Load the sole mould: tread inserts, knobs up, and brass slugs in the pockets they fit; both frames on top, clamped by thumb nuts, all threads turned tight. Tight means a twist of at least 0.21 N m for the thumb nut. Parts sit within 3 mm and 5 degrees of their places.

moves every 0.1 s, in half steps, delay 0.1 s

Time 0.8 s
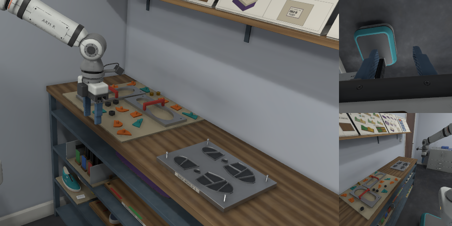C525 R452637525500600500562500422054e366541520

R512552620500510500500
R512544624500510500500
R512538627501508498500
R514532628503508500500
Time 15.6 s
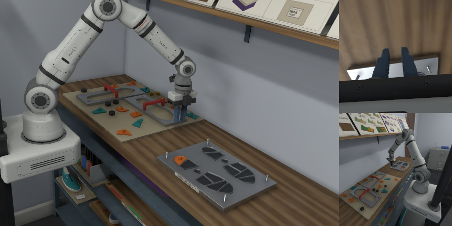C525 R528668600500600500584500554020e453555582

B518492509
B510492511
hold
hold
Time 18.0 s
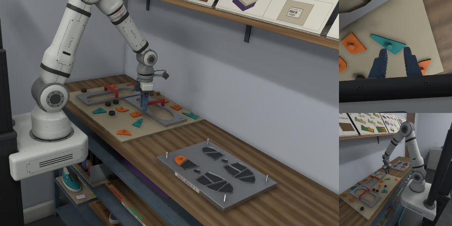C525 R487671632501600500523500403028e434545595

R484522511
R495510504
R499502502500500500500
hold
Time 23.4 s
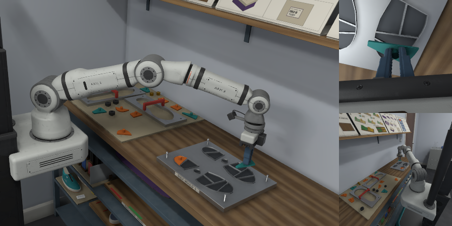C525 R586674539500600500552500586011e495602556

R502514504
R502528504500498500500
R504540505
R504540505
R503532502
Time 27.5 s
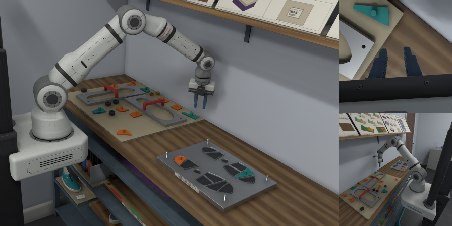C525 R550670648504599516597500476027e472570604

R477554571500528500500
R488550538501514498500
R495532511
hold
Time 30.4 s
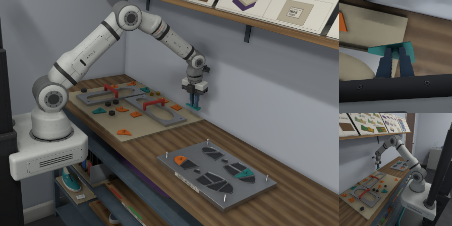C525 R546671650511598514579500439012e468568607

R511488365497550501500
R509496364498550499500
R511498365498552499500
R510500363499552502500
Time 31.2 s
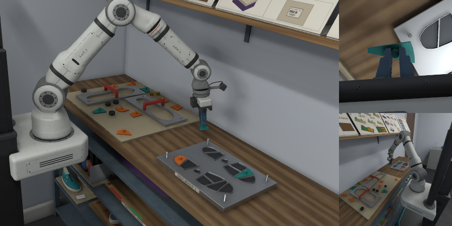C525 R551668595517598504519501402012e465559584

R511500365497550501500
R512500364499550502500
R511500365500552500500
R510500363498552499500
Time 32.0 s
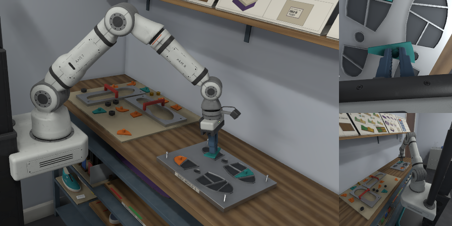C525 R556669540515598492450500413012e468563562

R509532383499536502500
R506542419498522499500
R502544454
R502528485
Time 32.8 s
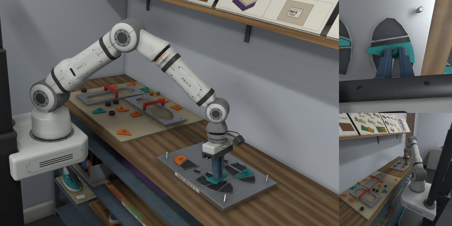C525 R559678519513598488433500426012e475572550

R503514499
R504528498
R502532497
R501524498
R500516500
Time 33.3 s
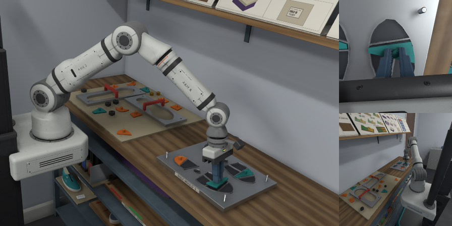C525 R559683518513598488433500426012e477575549

R500516500
R500512500
hold
hold
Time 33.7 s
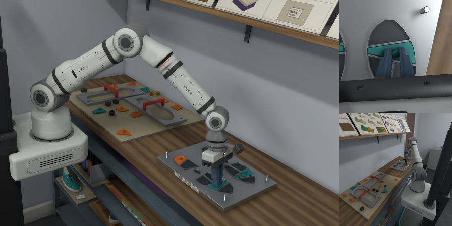C525 R559685518513598488433500426012e478576549

R499502502500500500510
R499502502500500500508
hold
R500502500
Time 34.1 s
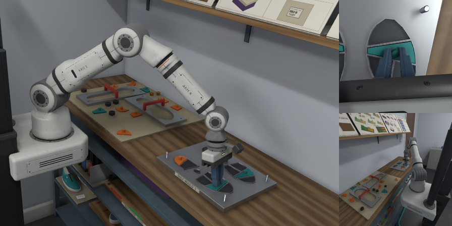C525 R559686518513598488433500426017e478576549

hold
hold
R498476499
R495452504500500500509
R478430524500502500500
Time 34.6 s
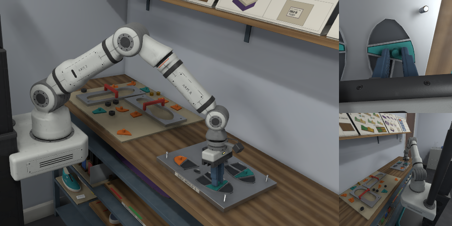C525 R559683518513598488433500426020e478575549

R455428550500506500500
R431440573500510500500
R416460586500514500500
R410480592501516503500
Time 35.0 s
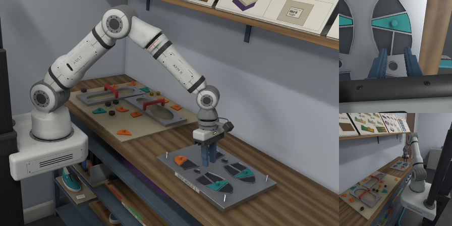C525 R549670529513598488429500429028e468563555

R409492597501514503500
R409498597502514501500
R407500597500516500500
R408500596500516500500
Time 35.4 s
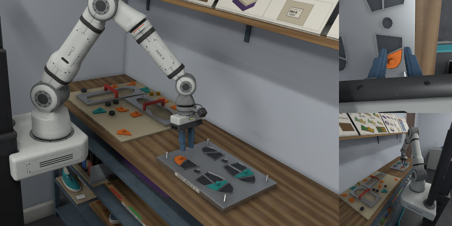C525 R530668548511598486422500437028e454552565

R409500597501514503500
R409500597502514501500
R409500597502514501500
R408500596502516501500
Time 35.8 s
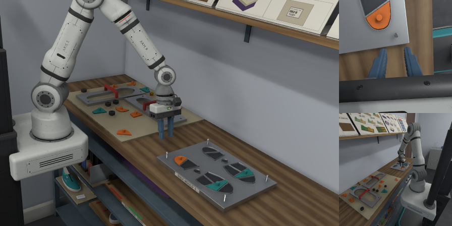C525 R511669567510598485416500445028e441545574

R408500596501516503500
R409502597502516501500
R408502598502514501500
R409508597502514501500
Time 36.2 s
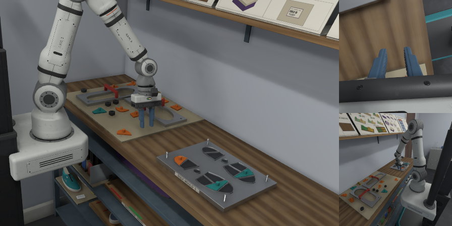C525 R492669586508598484411500455028e429541580

R410516595501514503500
R417534588502514501500
R428548578502514501500
R451554552502510501500
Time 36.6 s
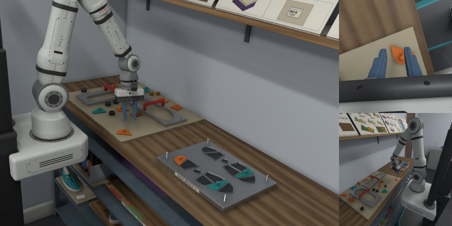C525 R474673603507598483407501463028e422540585

R475550529
R491532511502502501500
hold
hold
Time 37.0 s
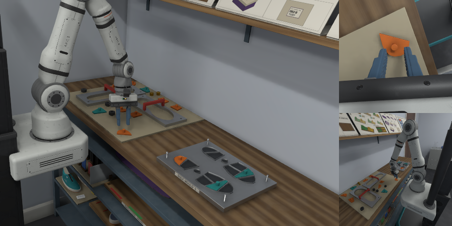C525 R469681609506598483406500467028e428542592

hold
hold
hold
R505516496
R507530493
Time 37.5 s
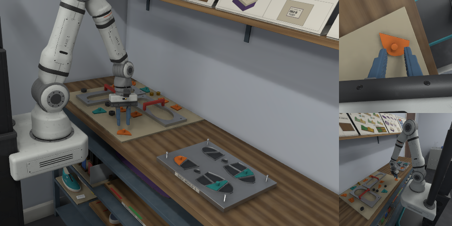C525 R469681609506598484406500467028e428542592

R506536494
R501528498
R500516500
R500506500
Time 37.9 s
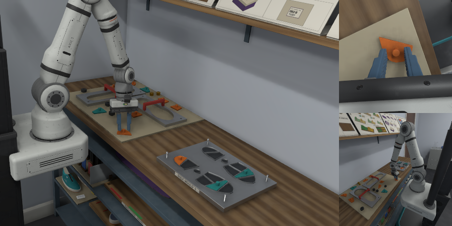C525 R470687608506598484406500467028e435545595

hold
R500500500500500500471
R500500500
hold
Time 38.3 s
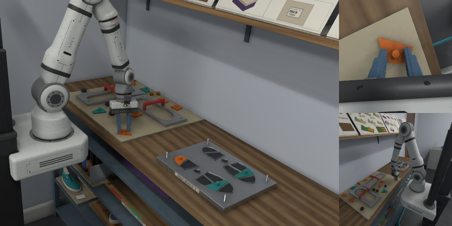C525 R470688608506598484406500467028e435545596

hold
hold
hold
hold
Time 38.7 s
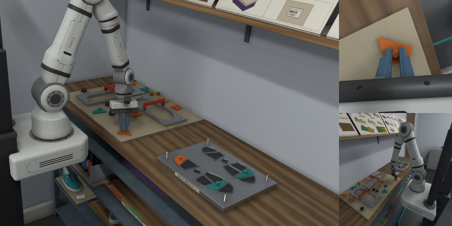C525 R470688608506598484406500467011e436545596

hold
R502474501
R508448498
R531424488500496500500
R559420478500494500500
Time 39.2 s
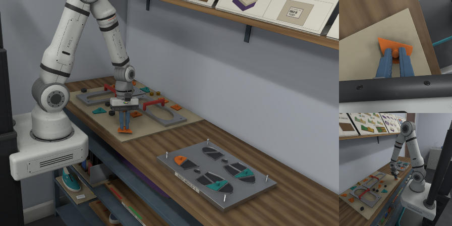C525 R471683608506598484406500467011e431543593

R593432468499490502500
R613454462499488502500
R627476459498488499500
R631490456499488497500
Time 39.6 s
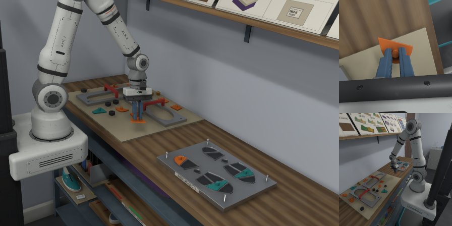C525 R487670602506599484408499461011e428542586

R630498454498488499500
R630502454498488499500
R632502455498488499500
R631502456499488497500
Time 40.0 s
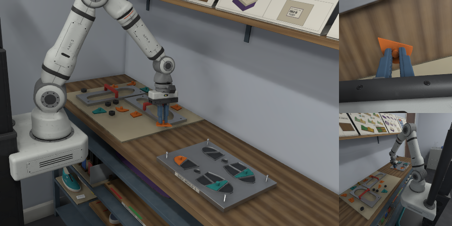C525 R513668594507599485411499454011e444547585

R631506456501488498500
R631512456501488498500
R625524458498490499500
R611536461498492499500
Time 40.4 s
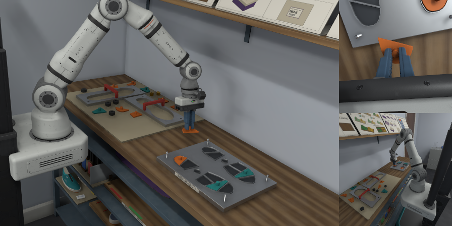C525 R540669586508599486416500447011e461556583

R581546472
R547546485499498497500
R518532494
hold
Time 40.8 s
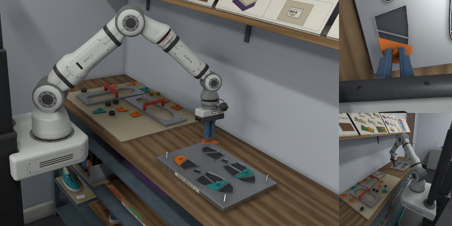C525 R557677580509599486417499444011e475567581

R500502500
hold
hold
R502514501
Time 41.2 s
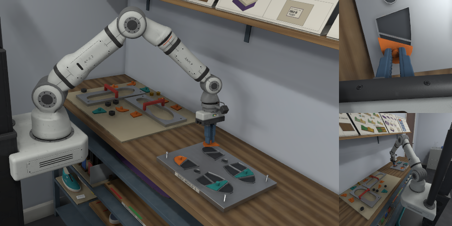C525 R558679580510598485418500443011e475568581

R503528499
R503532499
R501522498
R500516500
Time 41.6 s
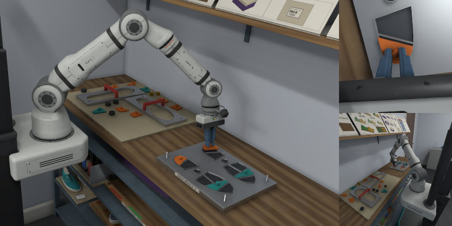C525 R558683580510598485418500443011e477570581

R500516500
hold
hold
R500504500500500500510
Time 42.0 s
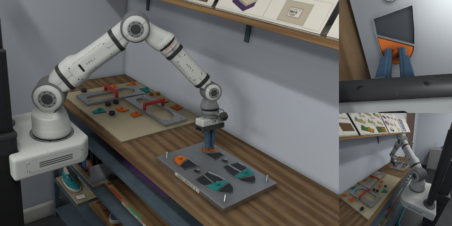C525 R558686580510598485418500443011e479572581

R500504500500500500509
hold
hold
hold
hold
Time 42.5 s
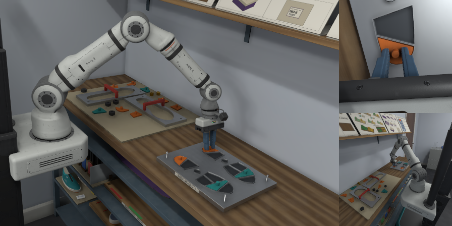C525 R558686580510598485418500443020e479572581

R500480500
R495456504500498500508
R479432522502488501500
R456428544502476501500
R435440566503462502500
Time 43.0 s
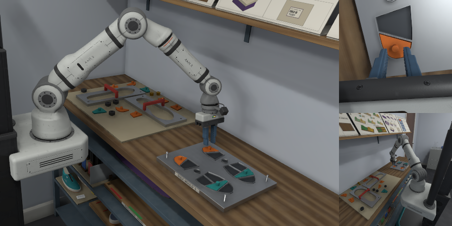C525 R557678581510599486419500441028e475567581

R419458581502448504500
R410478588504442505500
R409488589505440508500
R408496591505440510500
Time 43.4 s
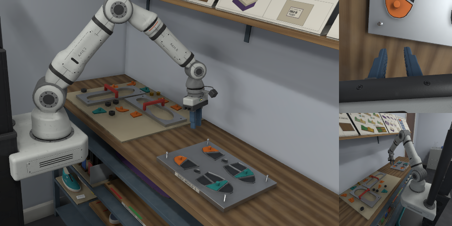C525 R541669596512599491443500418028e461556586

R410500592505440510500
R410500592505440510500
R408500591503440511500
R408500591501440510500
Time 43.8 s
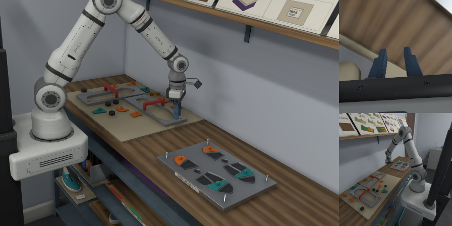C525 R520669616507600499486500401028e448550592

R410500592501440510500
R410502592499440509500
R410504592500440507500
R410508592500440504500
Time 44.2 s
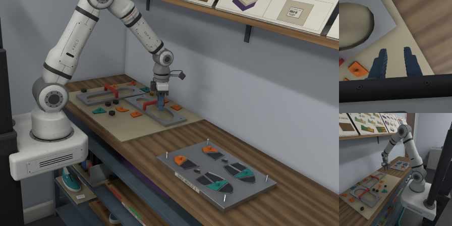C525 R504669632502600500522499403028e442548597

R411516591501440503500
R418532583501442503500
R427548572501448503500
R453554549502464501500
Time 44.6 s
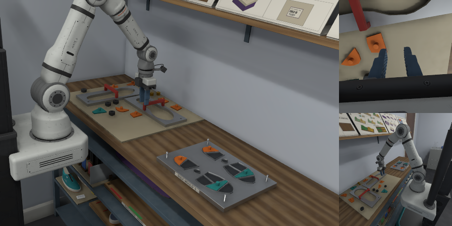C525 R486672649500600500560499420028e437548604

R474550526502482501500
R490532508
R499512502500498500500
hold
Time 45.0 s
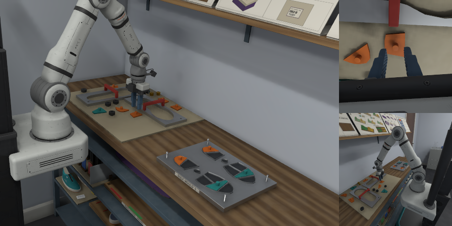C525 R479681656499600500573500431028e439551612

R500498500
hold
R498508499
R498524499
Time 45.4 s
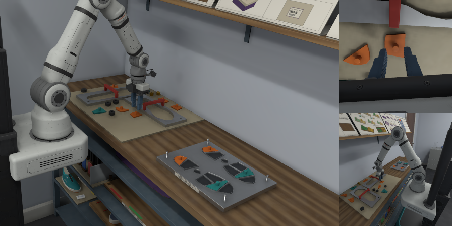C525 R479681656500600500573500432028e439551612

R498534499
R499532502
R500522500
R500510500
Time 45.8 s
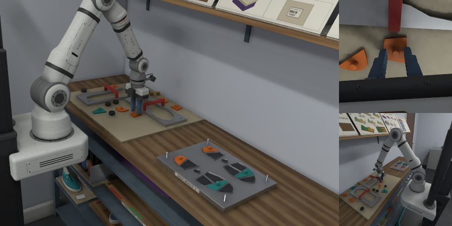C525 R479688656500600500573500431028e441554615

hold
hold
R500500500500500500472
R500500500
hold
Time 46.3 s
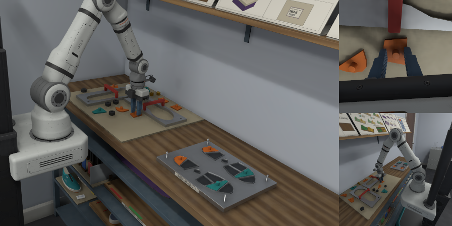C525 R479688656500600500573500431027e442554615

hold
hold
hold
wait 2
R501474498
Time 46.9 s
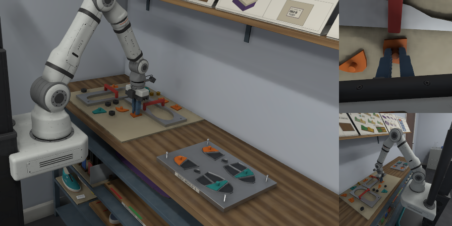C525 R479688656500600500573500431012e442554615

R505448496500502500500
R522422476501512498500
R543418454500524500500
R570432428500536500500
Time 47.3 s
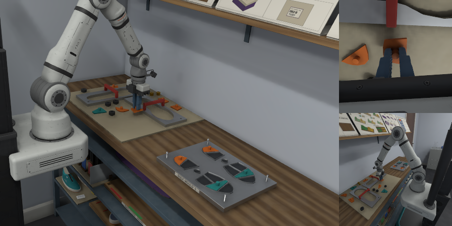C525 R480680654500600500571500429012e438551610

R584456414499540502500
R592478404500542500500
R596488402498542499500
R597496400498544499500
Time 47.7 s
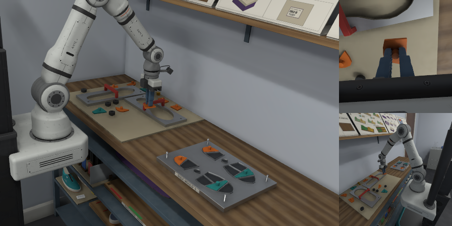C525 R496669638499600501550501413012e440548599

R597500400498544499500
R596502399498544499500
R596502399498542499500
R597502400498542499500
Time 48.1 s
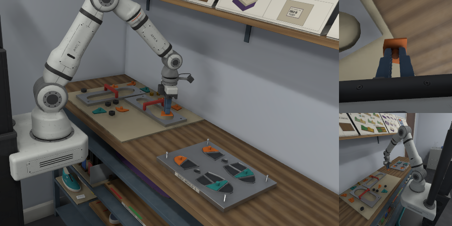C525 R516668619500600501521501402012e449550592

R599502401498542499500
R596502402498544499500
R595502401500544500500
R597502400500542500500
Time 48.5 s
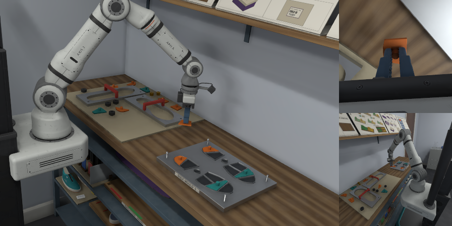C525 R536668599500600500492500400012e461556585

R597502400498542499500
R596502402498542499500
R596502402498542499500
R597506400498542499500
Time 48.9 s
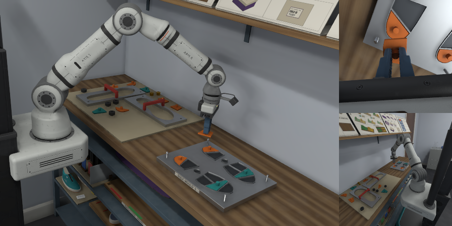C525 R556669579499600500462500407012e474566576

R596510402498542499500
R590522408499538497500
R582534417501532498500
R559544440500520500500
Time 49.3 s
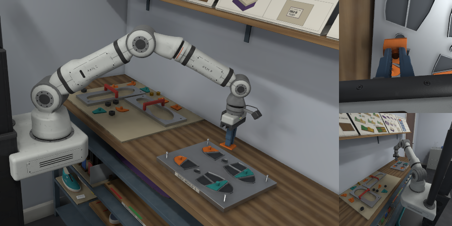C525 R575671560499600500437500422012e487583567

R533546466
R514530490
R504510498
hold
